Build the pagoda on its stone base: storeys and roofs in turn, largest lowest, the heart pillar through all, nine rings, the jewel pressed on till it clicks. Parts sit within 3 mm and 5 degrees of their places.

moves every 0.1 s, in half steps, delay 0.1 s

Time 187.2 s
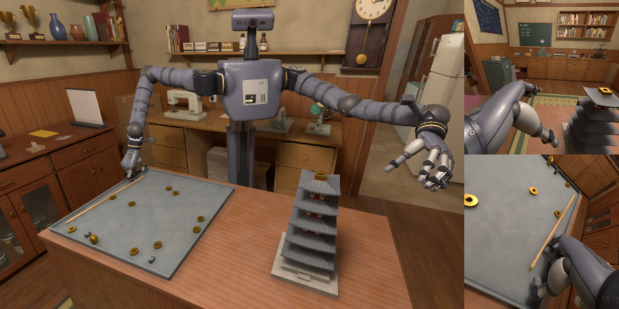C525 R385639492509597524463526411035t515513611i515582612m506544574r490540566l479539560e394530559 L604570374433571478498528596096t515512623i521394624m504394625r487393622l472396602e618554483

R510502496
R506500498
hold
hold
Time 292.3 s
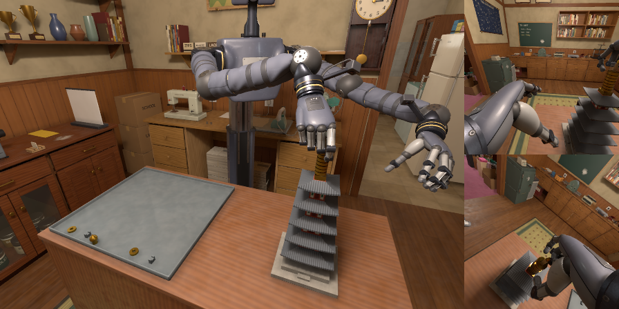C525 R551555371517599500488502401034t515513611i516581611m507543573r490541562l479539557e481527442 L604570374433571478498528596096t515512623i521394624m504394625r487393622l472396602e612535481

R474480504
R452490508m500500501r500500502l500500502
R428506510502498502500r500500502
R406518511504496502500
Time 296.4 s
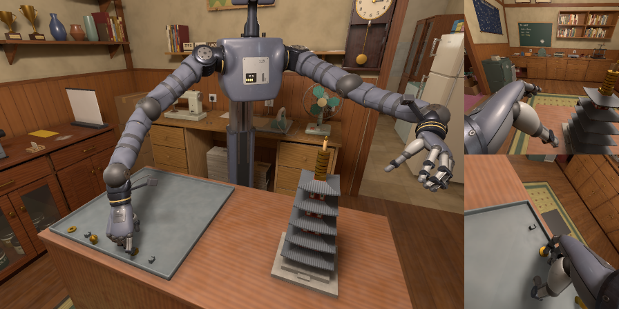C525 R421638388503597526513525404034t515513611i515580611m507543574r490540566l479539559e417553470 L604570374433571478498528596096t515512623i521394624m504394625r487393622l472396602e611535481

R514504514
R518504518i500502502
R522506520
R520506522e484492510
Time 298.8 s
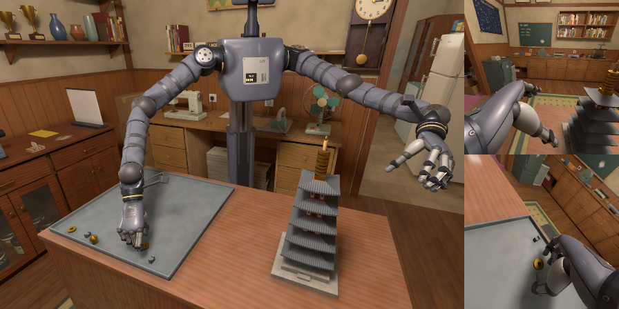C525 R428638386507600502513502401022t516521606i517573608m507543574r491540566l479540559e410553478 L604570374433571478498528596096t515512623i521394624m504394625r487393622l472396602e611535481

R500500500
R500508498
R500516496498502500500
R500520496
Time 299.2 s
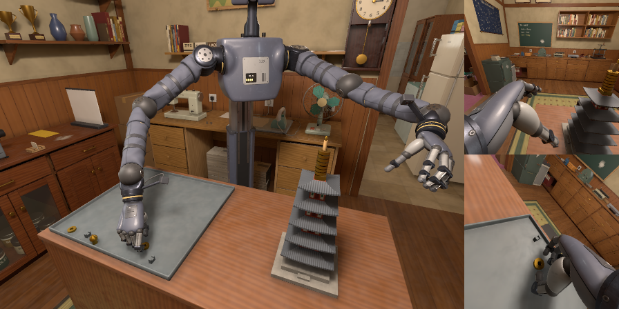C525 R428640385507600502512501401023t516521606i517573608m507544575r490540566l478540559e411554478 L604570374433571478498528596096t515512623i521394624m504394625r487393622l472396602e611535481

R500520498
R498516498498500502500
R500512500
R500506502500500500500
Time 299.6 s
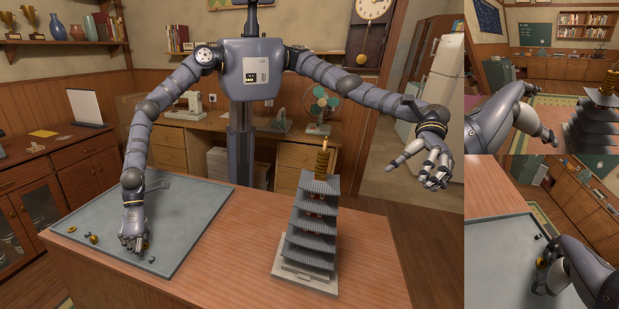C525 R428643385506600501512500401023t516521606i517573607m507544575r490540566l478540559e414556477 L604570374433571478498528596096t515512623i521394624m504394625r487393622l472396602e611535481

hold
R500502500
hold
hold
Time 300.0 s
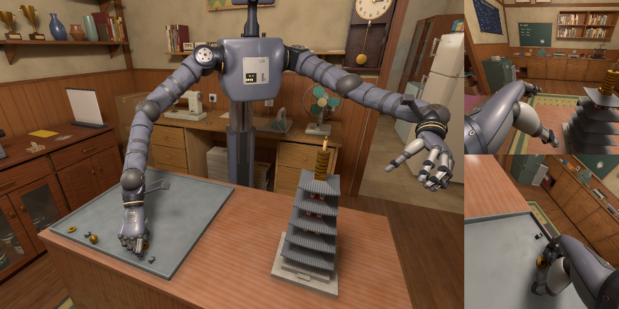C525 R428644385507600501512500401022t516521606i517573607m507544575r490540566l478540559e414556477 L604570374433571478498528596096t515512623i521394624m504394625r487393622l472396602e611535481

hold
R500504500498500500500
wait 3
Rt501504501i500496501
Rt501505501
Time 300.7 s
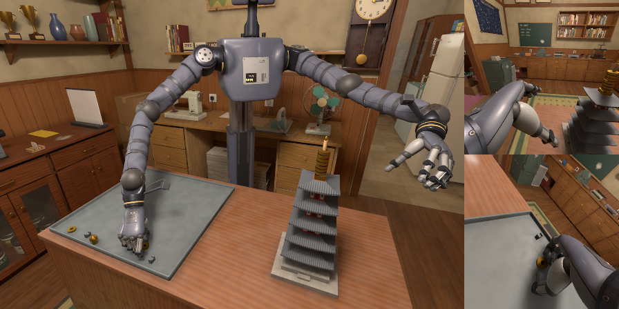C525 R428644385507600500512499401022t516521606i517572607m507544575r490540566l478540559e414557477 L604570374433571478498528596096t515512623i521394624m504394625r487393622l472396602e611535481

Ri501495500
Ri501495500
Ri501495500
Rt500502500i500495500
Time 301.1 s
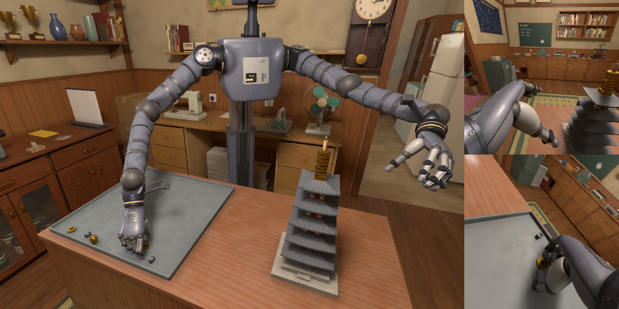C525 R428643385507600500512499401015t517525606i518566608m507544575r490540566l478540559e414557477 L604570374433571478498528596096t515512623i521394624m504394625r487393622l472396602e611535481

Rt500503500i500495500
Ri500499500
Rt500502499i500498499m500500499
Rt501503499i501496498m500500497r500501497l501500498
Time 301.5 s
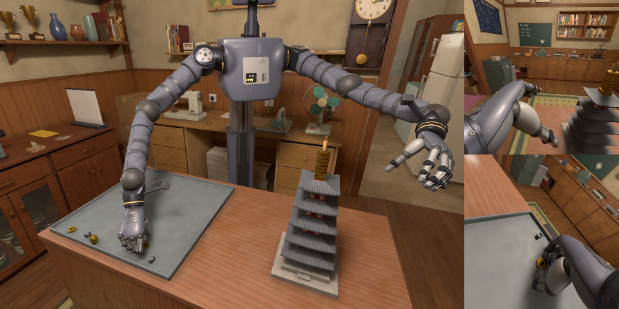C525 R428644385507600500512499401012t517526606i518564608m507544574r490540566l478540559e414557477 L604570374433571478498528596096t515512623i521394624m504394625r487393622l472396602e611535481

R500500500r500500497
R502482502t501504499i501494498m500500497r500500497l501500497
R502458500m500500497r500500497
R506432500m500500497l500500498
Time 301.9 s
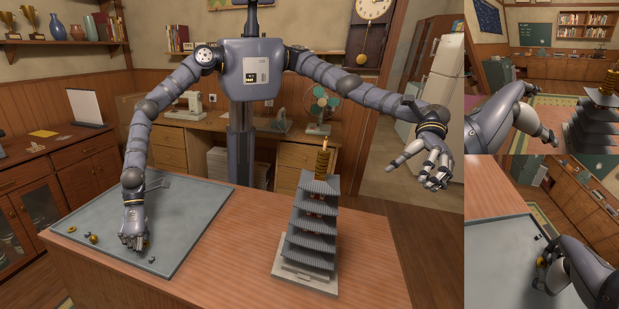C525 R428639385507600500512499401011t518528606i518564608m507544571r490540562l479540556e411554478 L604570374433571478498528596096t515512623i521394624m504394625r487393622l472396602e611535481

R516414498m500500497r500500497l500500498
R530400496
R546390494t499503498m500500497r500501497l500501498e472450502
R560388492e482456494
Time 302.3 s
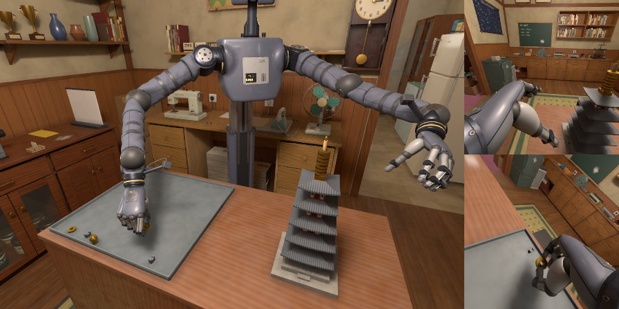C525 R435618384507600499512499401011t518528607i518564608m507544567r490540559l478540554e404544480 L604570374433571478498528596096t515512623i521394624m504394625r487393622l472396602e611535481

R572394492m500500497r500501498l500501498
R582400491
R588404489m500501498r500501498l500501498
R594410489500498500500
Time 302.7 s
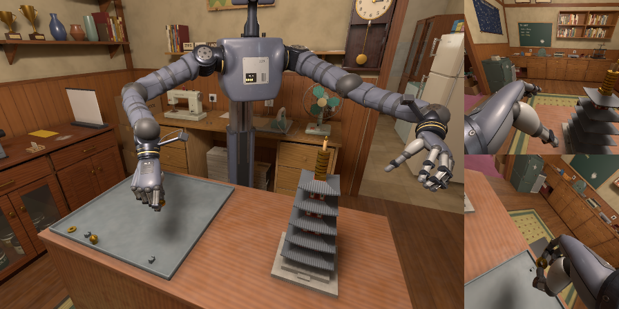C525 R452595382507600500512499401010t517528606i518564608m507544564r490541557l478541552e405540475 L604570374433571478498528596096t515512623i521394624m504394625r487393622l472396602e611535481

R598416489
R602420489m500501499r500502499
R604422487
R606426487e564494438
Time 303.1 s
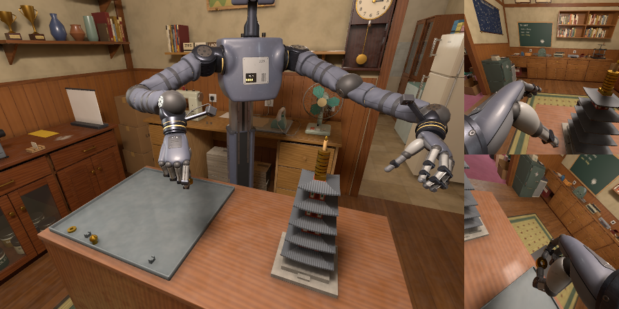C525 R475577380507600500513499401011t517528606i518564608m507545563r490543556l478542551e415541464 L604570374433571478498528596096t515512623i521394624m504394625r487393622l472396602e611535481

R608432487
R612434487
R614436487500498500500
R614440487
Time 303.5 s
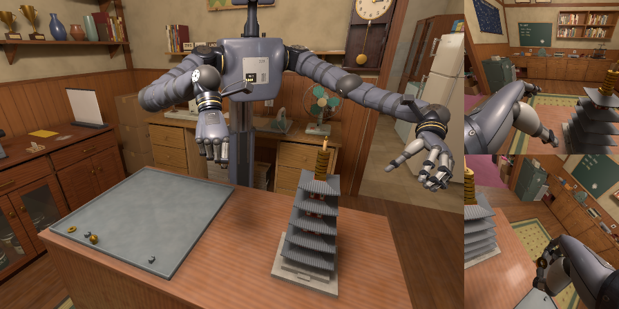C525 R503560376507600500514499401011t517528606i518564608m507545563r490543555l478542551e434538451 L604570374433571478498528596096t515512623i521394624m504394625r487393622l472396602e612535481

R616442487
R616446487
R616448487e604458467
R616452489e606452475
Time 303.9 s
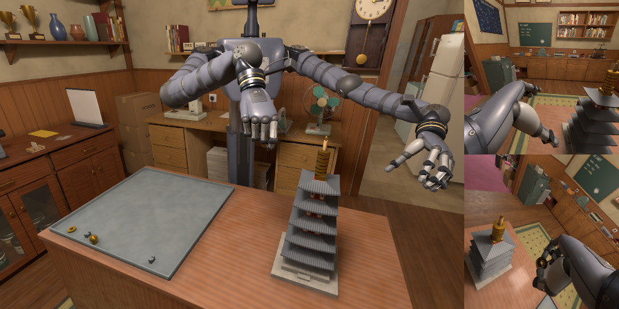C525 R525550374506600500514499401011t517528606i518564608m507545563r490543555l478542551e457531442 L604570374433571478498528596096t515512623i521394624m504394625r487393622l472396602e612535481

R610458489
R596468491
R578478491
R552494494
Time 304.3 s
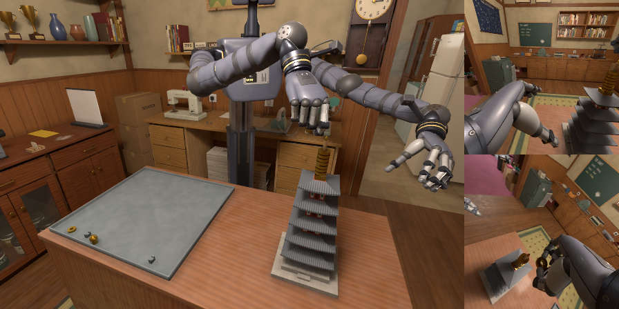C525 R549542372506600500514499401011t517528606i518564608m507545563r490543555l478542551e479522440 L605570374433571478498528596096t515512623i521394624m504394625r487393622l472396602e611535481

R530506496
R512508498
hold
hold
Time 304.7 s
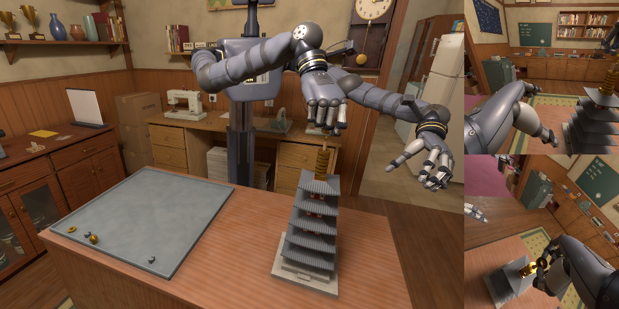C525 R551544371506600500514499401011t517528606i518564608m507545563r490543555l478542551e483521441 L604570374433571478498528596096t515512623i521394624m504394625r487393622l472396602e611535481

hold
R500506500
R498516498500500498500
R498524498502500490500
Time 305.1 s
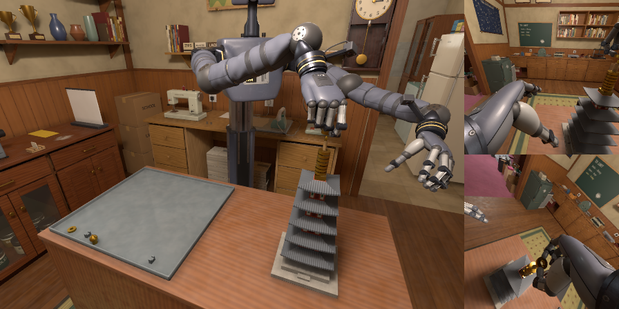C525 R551546371508600500514499401011t517528606i518564608m507545563r490543555l478542551e482523441 L604570374433571478498528596096t515512623i521394624m504394625r487393622l472396602e611535481

R498528498502500482500
R498528498502500486500
R500524500500500492500
R500520502500500496500
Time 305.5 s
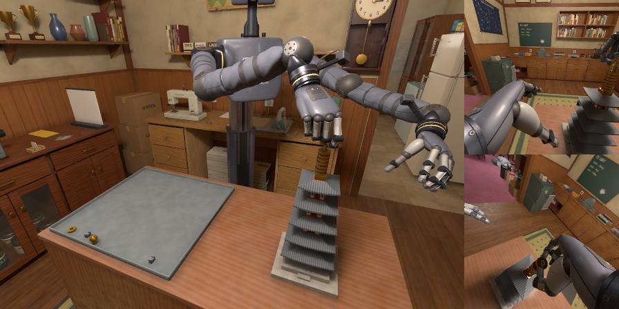C525 R551551371517599501514499401011t517528606i518564608m507545563r490543555l478542551e479528441 L604570374433571478498528596096t515512623i521394624m504394625r487393622l472396602e611535481

R502516502
hold
R500502500
hold
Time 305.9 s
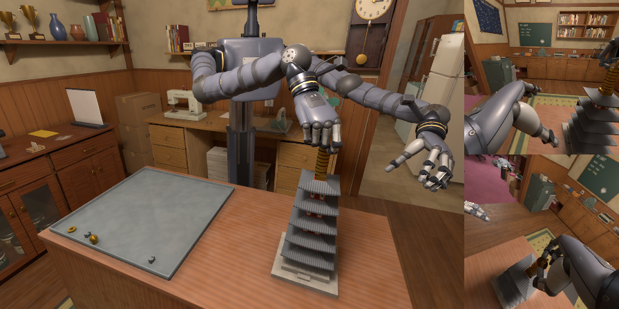C525 R552554371517598501514499401011t517529606i518564608m507545563r490543555l478542551e478530442 L604570374433571478498528596096t515512623i521394624m504394625r487393622l472396602e611535481

hold
Rt499501499i501495498
Rt500501500i500498500
Rt500499500i500501500
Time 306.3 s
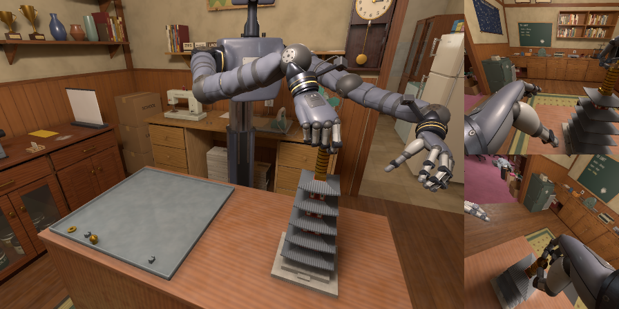C525 R552553371517598501514499401012t517528607i518564608m507545563r490543555l478542551e478530442 L604570374433571478498528596096t515512623i521394624m504394625r487393622l472396602e611535481

Rt500498500i500502500
Rt500496499i500503499
Rt500495500i500504499
Rt498488501i498512499m500499505r500498504l501498504
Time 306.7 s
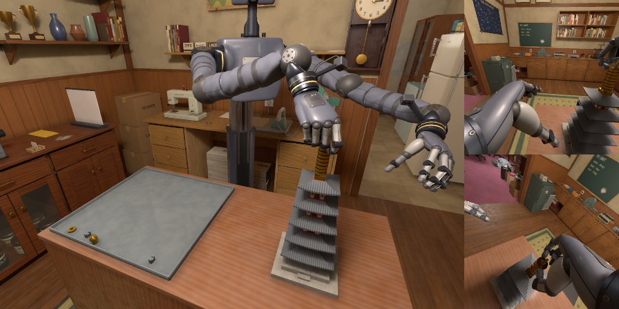C525 R552553371517598501514499401019t517523606i517569608m507545563r490543556l478542551e478530442 L604570374433571478498528596096t515512623i521394624m504394625r487393622l472396602e611535481

Rt498488505i498514504m500498507r500499503l500499503
Rm500498507r500498507l501498506
Rm500500506r500499504l500499503
R498498502m500500504r500500502l500500503
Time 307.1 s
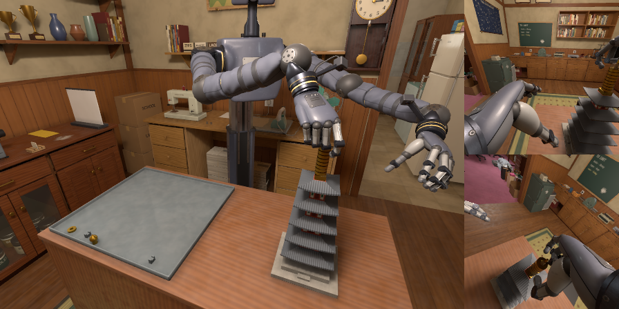C525 R552553371517598501514499401035t515512611i515581612m507544572r490541562l478539557e478530442 L604570374433571478498528596096t515512623i521394624m504394625r487393622l472396602e611535481

R488490504m500500503r500500502l500500502
R472482506
R446488510502506500500e450504498
R420500515502512500500r500500502l501500501e426514501
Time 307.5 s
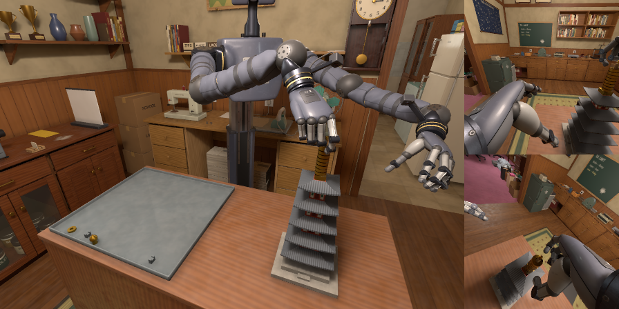C525 R545551372517599501512499401035t515512611i515582612m507543574r490541564l478539558e472530441 L605570374433571478498528596096t515512623i521394624m504394625r487393622l472396602e611535481

R400510519504516498500e412524507
R386518521506520498500e406528515
R378522523506524498500r500499501l500500501e402528523
R376524525506526500500e404524529
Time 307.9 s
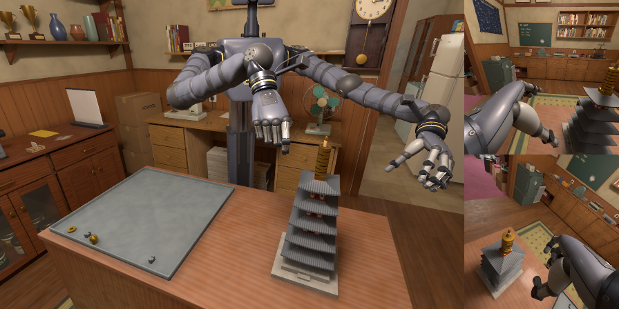C525 R521555377519598501497502400035t515512611i515582612m507543574r490541565l479539559e451536444 L604570374433571478498528596096t515512623i521394624m504394625r487393622l472396602e611535481

R374526525508526500500e406520535
R376528525508526498500e408514541
R376530525506524498500
R376532525506524500500
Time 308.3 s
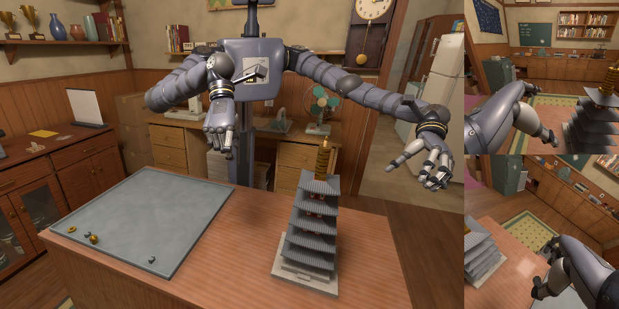C525 R493561382520598502477507403035t515512611i515582612m507543574r490540566l479539560e430540454 L604570374433571478498528596096t515512623i521394624m504394625r487393622l472396602e611535481

R378534525508526500500
R380534523508526500500
R380534523506524500500
R380536523506524498500
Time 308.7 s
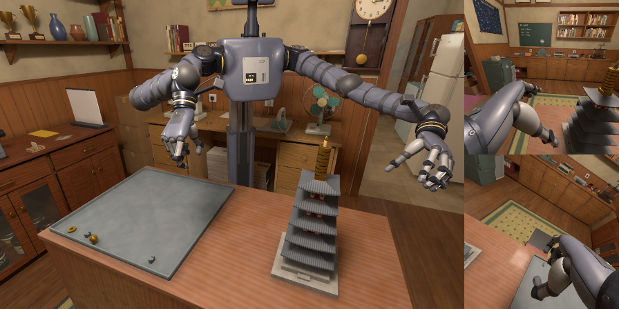C525 R463570388521598503457512411035t515512611i515582612m507543574r490540566l479539560e413540466 L604570374433571478498528596096t515512623i521394624m504394625r487393622l472396602e611535481

R380538525506524498500e436474562
R380540525506526500500e440464562
R380542525506526500500
R382544523506524500500
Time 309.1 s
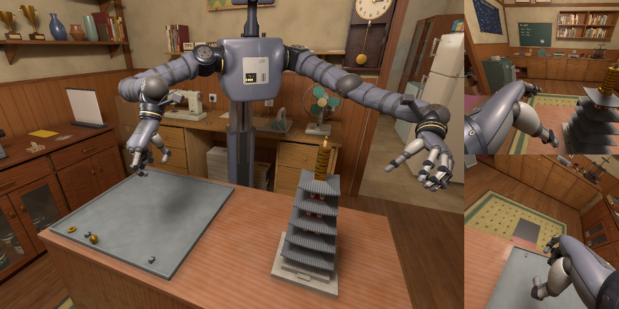C525 R439578392523597503442516420035t515512611i515582612m507543574r490540566l479539560e399533480 L604570374433571478498528596096t515512623i521394624m504394625r487393622l472396602e611535481

R382544523506524500500
R384546523506526498500
R384550523506526498500
R386552523506524500500
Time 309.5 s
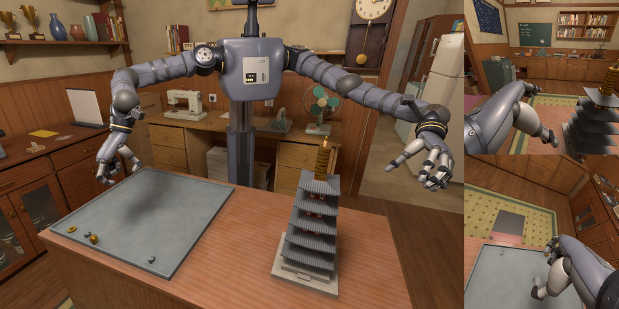C525 R413588397525597503428520433035t515512611i515582612m507543574r490540566l479539560e393525489 L604570374433571478498528596096t515512623i521394624m504394625r487393622l472396602e611535481

R388556523504524500500
R390560523504526500500
R390564521506526500500
R396570521506524500500
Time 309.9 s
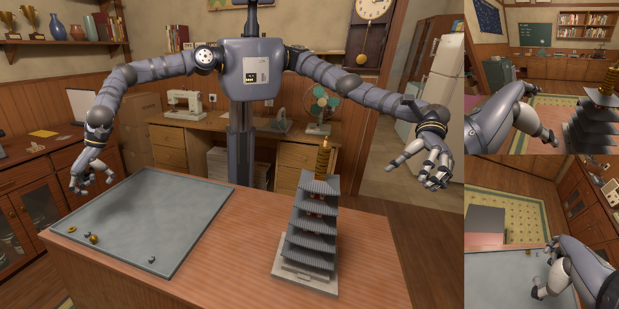C525 R385603402526597502416524451035t515512611i515582612m507543574r490540566l479539560e392525491 L604570374433571478498528596096t515512623i521394624m504394625r487393622l472396602e611535481

R404576519506524500500
R414582517506524500500
R436580514504520500500
R458574510504516502500
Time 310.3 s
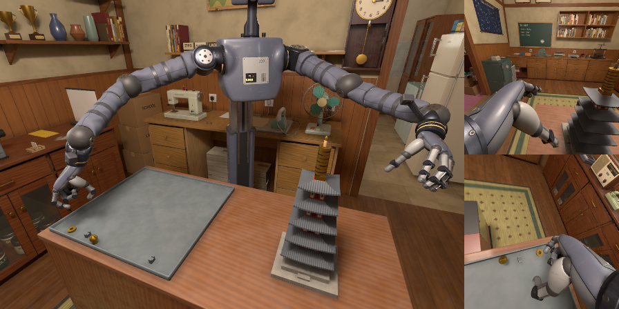C525 R369619406527596502410526465035t515512611i515582612m507543574r490540566l479539560e396536487 L604570374433571478498528596096t515512623i521394624m504394625r487393622l472396602e611535481

R476560504502510502500
R492544500
R498524500
hold
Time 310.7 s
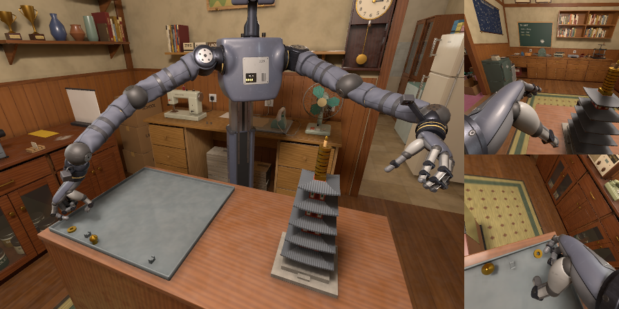C525 R365629406527596501408526470035t515512611i515582612m507543574r490540566l479539560e402544483 L604570374433571478498528596096t515512623i521394624m504394625r487393622l472396602e611535481

hold
hold
R502508500
R504518500
R504526498
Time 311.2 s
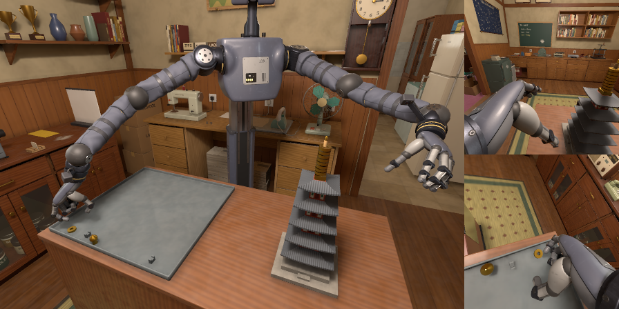C525 R366631407527596501408526470035t515512611i515582612m507543574r490540566l479539560e403545482 L604570374433571478498528596096t515512623i521394624m504394625r487393622l472396602e611535481

R504528498
R504526498
R502524500
R502518500
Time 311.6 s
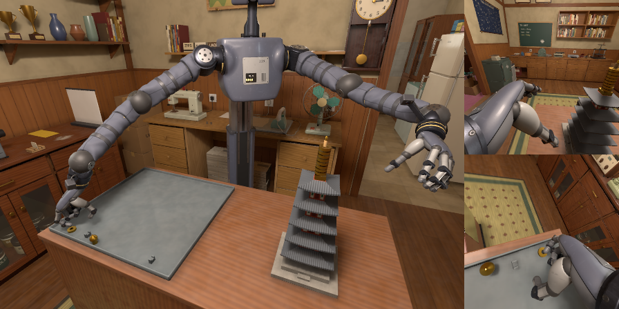C525 R366637406527596501408526470035t515512611i515582612m507543574r490540566l479539560e407549479 L604570374433571478498528596096t515512623i521394624m504394625r487393622l472396602e611535481

R500512502
R502508508
R506506514
R506506520i499501501
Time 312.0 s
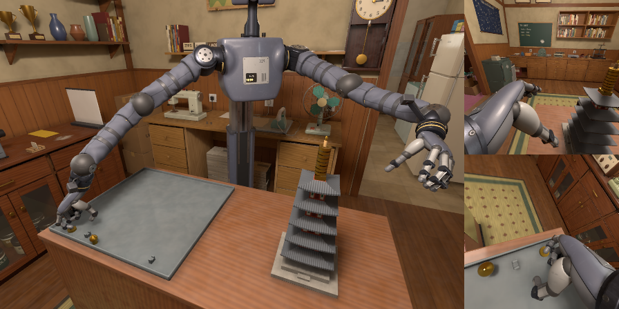C525 R366638407526597501408525469034t515512611i516580611m507543574r490540566l479539560e406550481 L605570374433571478498528596096t515512623i521394624m504394625r487393622l472396602e611535481

R508506524e474484526
R508504524i499502502
R506504520i499502502
R504500510
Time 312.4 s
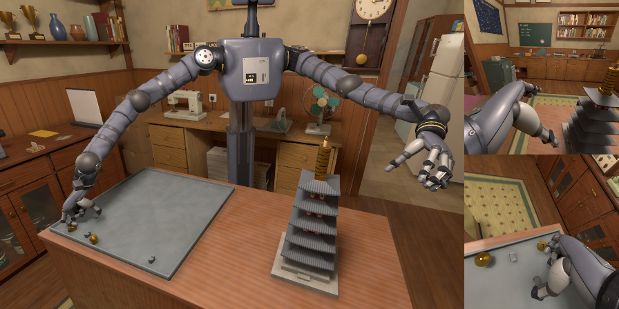C525 R368639411526597501408525470035t515512611i515581612m507543574r490540566l479539560e401547486 L604570374433571478498528596096t515512623i521394624m504394625r487393622l472396602e612535481

Ri500500499
hold
hold
R498484500t501504496i501496496
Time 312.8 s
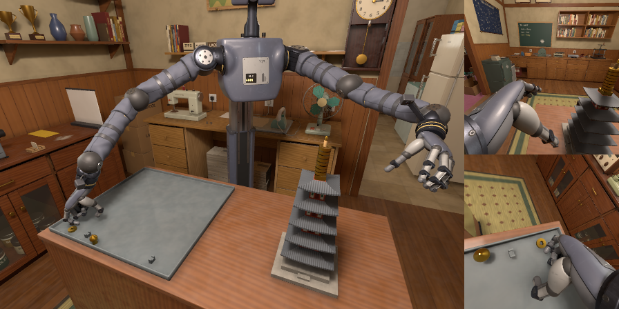C525 R368639412526596501408526470035t515512611i515582612m507543574r490540566l479539560e401546486 L604570374433571478498528596096t515512623i521394624m504394625r487393622l472396602e612535481

R494472500t501505496i501495496
R490476498498500506500t501504496i501495497
R488490498496502512500t501504498i501496499
R486500498494502520500i500498499
